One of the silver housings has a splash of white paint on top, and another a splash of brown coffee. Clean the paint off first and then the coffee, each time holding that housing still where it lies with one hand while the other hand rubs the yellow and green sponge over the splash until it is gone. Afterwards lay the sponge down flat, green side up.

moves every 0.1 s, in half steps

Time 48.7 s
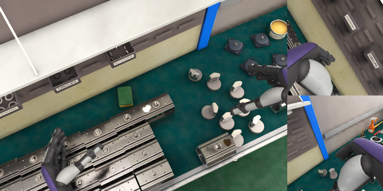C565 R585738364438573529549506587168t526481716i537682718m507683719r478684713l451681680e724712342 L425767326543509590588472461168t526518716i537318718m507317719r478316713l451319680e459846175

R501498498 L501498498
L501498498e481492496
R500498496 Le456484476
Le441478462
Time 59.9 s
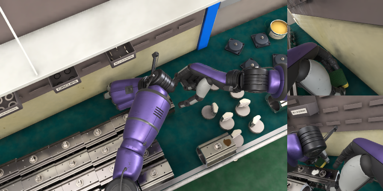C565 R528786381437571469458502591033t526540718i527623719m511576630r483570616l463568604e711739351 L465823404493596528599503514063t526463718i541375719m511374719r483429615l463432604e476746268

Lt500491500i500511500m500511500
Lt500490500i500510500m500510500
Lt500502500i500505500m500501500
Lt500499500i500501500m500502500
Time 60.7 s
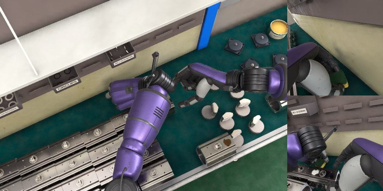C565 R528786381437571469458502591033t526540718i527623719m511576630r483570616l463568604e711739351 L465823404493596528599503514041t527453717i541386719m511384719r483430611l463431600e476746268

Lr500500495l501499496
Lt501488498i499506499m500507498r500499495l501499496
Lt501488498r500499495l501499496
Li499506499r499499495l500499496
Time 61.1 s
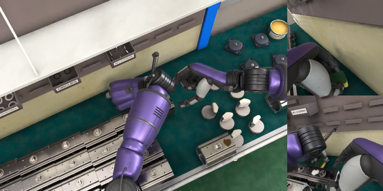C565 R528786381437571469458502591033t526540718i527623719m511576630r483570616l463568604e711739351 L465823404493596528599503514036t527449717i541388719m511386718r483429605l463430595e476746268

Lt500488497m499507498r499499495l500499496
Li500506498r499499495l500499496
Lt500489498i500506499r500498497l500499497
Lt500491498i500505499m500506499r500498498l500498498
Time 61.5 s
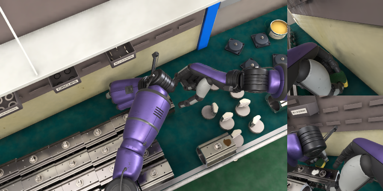C565 R528786381437571469458502591033t526540718i527623719m511576630r483570616l463568604e711739351 L465823404493596528599503514034t527448717i541389719m511387718r483428600l462428590e476746268

Lt500492499r499497498
Lt500493499m500505499l500499499
Lt500495499i500503500m500504499r499497498
Lt500496499i500502500r500498499
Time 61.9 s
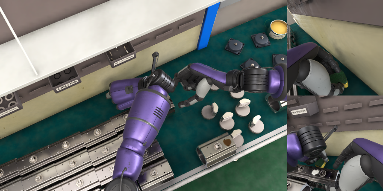C565 R528786381437571469458502591033t526540718i527623719m511576630r483570616l463568604e711739351 L465823404493596528599503514036t527451717i542389719m511387719r482425598l461427589e476746268

R496498500 L502492497500502500500t500497500i500502500m500503500r500500502l501501502
R487498507 L502480497t500497500i499502500r500502505l502502504
R472504514 L500458496500506500500t500497499m500503499r500502506l502503506
R454514520e434508523 L497436496500508500500t500495499r500502506l502502506
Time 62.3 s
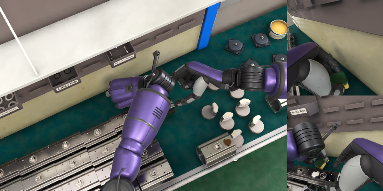C565 R523787383437571468457503590033t526540718i527623719m511576630r483570616l463568604e708740352 L465817404493595529599504511042t526455718i541388720m511386720r483427603l462429594e473744267

R453530515 L497422496499508497500i500503499r500502506l501501505
R466546504 L499418497499510497500r500501505l501501504
R487554495 L502416497498510499500r500501504l501501503
R497546494 L502416492498510499500r500501503l501501503
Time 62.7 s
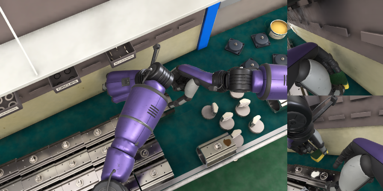C565 R517797384438571467457503590033t526540718i527623719m511576630r483570616l463568604e700743354 L465800403496596529600503504043t526456718i542388720m511386720r483429610l463431599e467736265

R500532496 L503426479500512500500r500501503e478470490
R502520497 L502442455500518500500m500503499e442478477
R500510496 L504456436498520499500l500500501e424492464
R501504498 L505468421497522496500t500494499r500500501e414502457
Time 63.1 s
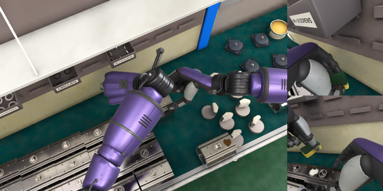C565 R517801384437571468457502590033t526540718i527623719m511576630r483570616l463568604e700746354 L466789394498595531599505491043t526456718i542388720m511386720r483429612l463431601e452730259

R501500498500500500500 L509478411497524496500e413508451
L508486399495524497500l501500501e411510441
L509486393493526496500r500500501e414510436
L514486398493530496500i500502500e422508435
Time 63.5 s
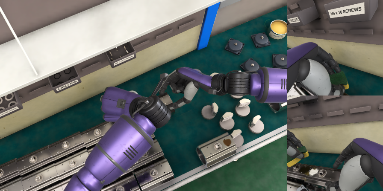C565 R517801385437570468457503590033t526540718i527623719m511576630r483570616l463568604e700746354 L469785373504594533596506472043t526457718i542388720m511386720r483429613l463431602e430730244

L521486409490534497500e435506441
L527492435490536497500
L530494462492538498500
L535498487492538498500
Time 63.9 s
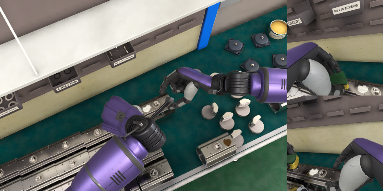C565 R517801385437571468457503590033t526540718i527623719m511576630r483570616l463568604e700746354 L475783361512595528585505447044t526457719i542387720m511386720r483429613l463431602e417730231

L538500505495538497500
L539500517497536498500
L536502518499532497500e498516499
L526500515502526497500e498512499
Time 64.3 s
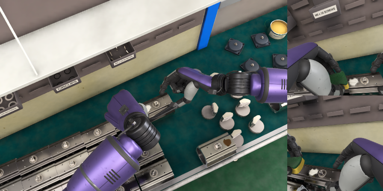C565 R517801385437571468457503590033t526540718i527623719m511576630r483570616l463568604e700746354 L483784364518596521569503427044t526457719i542387720m511386720r483429613l463431602e415731229

L518498508502516497500e498516499
L510498503503508499500
hold
hold
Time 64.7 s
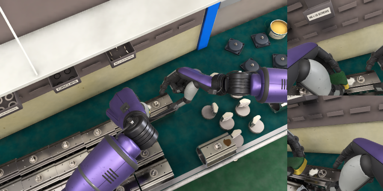C565 R517801385437571468457503590033t526540718i527623719m511576630r483570616l463568604e700747354 L485784365520596521564503424044t526457719i542387720m511386720r483429613l463431602e415731229

hold
L499498497501500498500
R502502497
R502506497 L502498497
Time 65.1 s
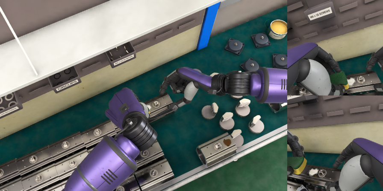C565 R517801385437571468457503590033t526540718i527623719m511576630r483570616l463568604e700747354 L484784365520596521564503424044t526457718i542387720m511386720r483429613l463431602e414732228

R500508496
R499508497
R500508496
R500508496
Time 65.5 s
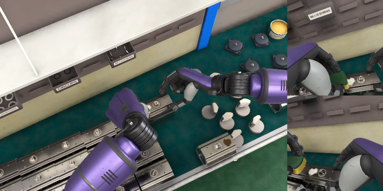C565 R517802385436570469457502590033t526540718i527622719m511576630r483570616l463568604e700748354 L485784365520596521564503424044t526457719i542387720m511386720r483429613l463431602e414732228

R500508496i499502501
R500508496
Ri498503501
hold
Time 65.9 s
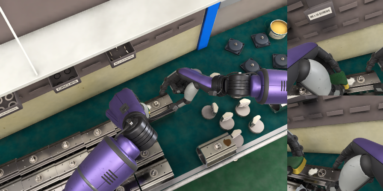C565 R517802385436570469457501590033t526540718i527622719m511576630r483570616l463568604e701748354 L485784365520596521564503424044t526457719i542387720m511386720r483429613l463431602e414732228

Rt500502500i498501501
Rt500511500i499491500
Rt500504500i500498500m500500499r500500499
Rt500505499i500494499m500500495r500500495l500501496
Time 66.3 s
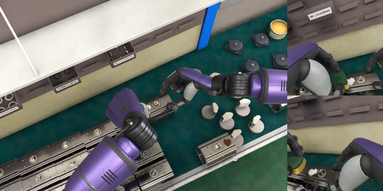C565 R517802385436570469457501591024t527547718i527619720m511576629r483570615l463568604e701748354 L485784365520596521564503424044t526457719i542387720m511386720r483429613l463431602e414732228

Rt500504499i500494498m500499494l501501495
R501510494m500499494r500500495
R501510494m500500494r500500495l501501496
Ri499497500m500500495r500501495l500501496
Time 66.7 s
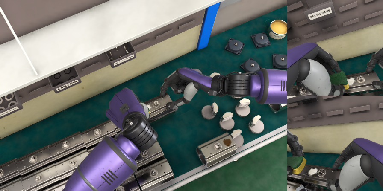C565 R517802385436570469457501590019t528550717i528616719m511576621r483570608l463570598e701748354 L485784365520596521564503424044t526457719i542387720m511386720r483429613l463431602e414732228

R501512494m500501495r500501495l500501496
Rm500501496r500502496l500501497
Rr499502497
Rr499502498
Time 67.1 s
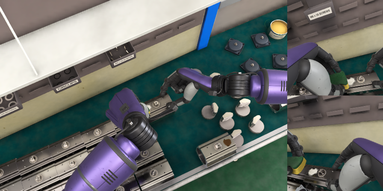C565 R517802385436570469457501590019t528550717i527615719m511577616r483572604l462571594e701748354 L485784365520596521564503424044t526457719i542387720m511386720r483429613l463431602e414732228

hold
hold
L507502504
R501514494 L514508512
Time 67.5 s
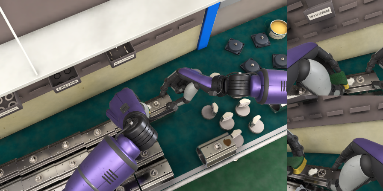C565 R517802385436570469457501590019t528550717i527615719m511577616r482573603l462571594e701748354 L485784366521595521564503424044t526457719i542387720m511386720r483429613l463431602e414732228

L523516524
L532522534
L534528533
L528530525
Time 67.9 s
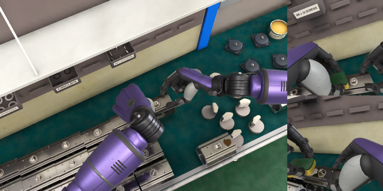C565 R517802385436570469457501590019t528550717i527615719m511577616r482573603l462571594e701748354 L491790372521596520564502423044t526457719i542387720m511386720r483429613l463431602e420735235

L516528513e521520521
L507522504
L503518499
L501518498
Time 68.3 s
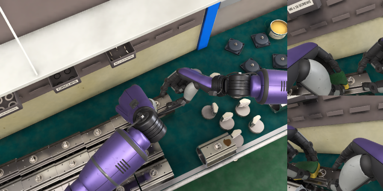C565 R517802385436570469457501590019t528550717i527615719m511577616r482573603l462571594e701748354 L493795374520596521564503424044t526457719i542387720m511386720r483429613l463431602e422737237

L501516498
L501512498
hold
hold
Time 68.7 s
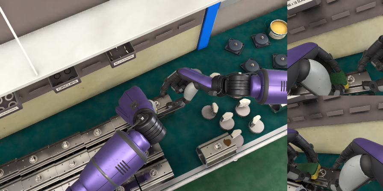C565 R517802385436570469457501590019t528550717i527615719m511577616r482573603l462571594e701748354 L492797374521595522564503424044t526457718i542387720m511386720r483429613l463431602e421739236

hold
hold
hold
hold
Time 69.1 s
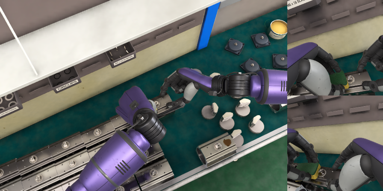C565 R517802385436570469457501590019t528550717i527615719m511577616r482573603l462571594e701748354 L492797374521596521564503424044t526457718i542387720m511386720r483429613l463431602e421739236

hold
hold
L504502493
L504502489
